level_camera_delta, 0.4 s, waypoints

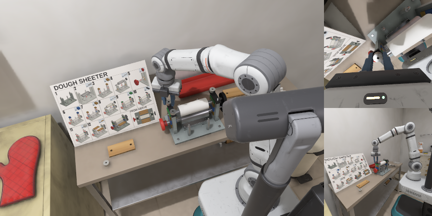R -52 774 703, 0 100 0, 95 0 -30, 25. Base. Camera 1697, -8 75 65, 99 10 0

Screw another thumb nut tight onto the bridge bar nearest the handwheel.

R498499499500597501475
